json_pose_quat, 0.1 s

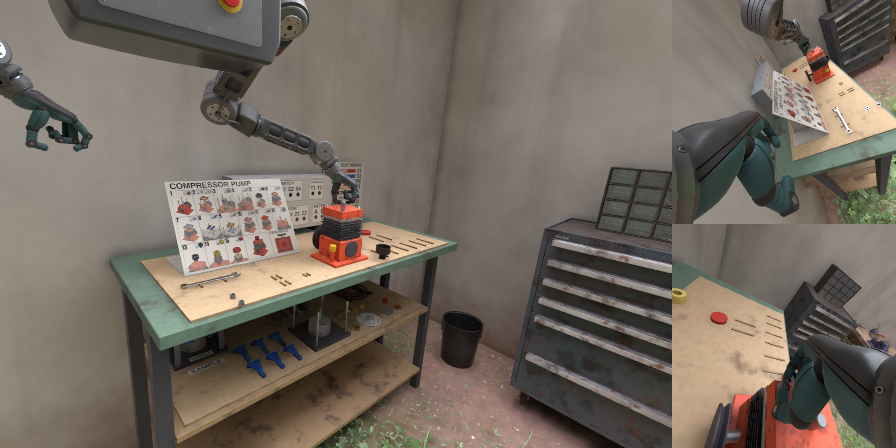R 194 -635 199, 0 -2 -100, -39 -92 1, 8, tips 18 30 107, 18 63 108, 6 44 70, -10 41 62. L 341 160 361, -1 0 -100, -26 97 0, 30, tips 15 -16 107, 16 -78 108, 6 -44 74, -10 -40 66. Base. Camera -677 209 425, 71 -66 -24, -67 -74 6
{"right": {"position": [0.194, -0.635, 0.199], "rotation": [0.007, 0.980, -0.197, 0.002], "gripper": 0.008, "thumb": [0.018, 0.030, 0.107], "index": [0.018, 0.063, 0.108], "middle": [0.006, 0.044, 0.070], "ring": [-0.010, 0.041, 0.062]}, "left": {"position": [0.341, 0.160, 0.361], "rotation": [0.003, 0.131, -0.991, -0.001], "gripper": 0.030, "thumb": [0.015, -0.016, 0.107], "index": [0.016, -0.078, 0.108], "middle": [0.006, -0.044, 0.074], "ring": [-0.010, -0.040, 0.066]}, "base": [0.000, 0.000, 0.000]}

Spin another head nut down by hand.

{"right": {"position": [0.195, -0.635, 0.198], "rotation": [0.003, 0.994, -0.111, 0.005], "gripper": 0.005, "thumb": [0.017, 0.033, 0.106], "index": [0.018, 0.062, 0.108], "ring": [-0.010, 0.041, 0.061]}, "left": {"position": [0.341, 0.160, 0.362], "rotation": [0.003, 0.131, -0.991, 0.000], "ring": [-0.010, -0.040, 0.065]}}
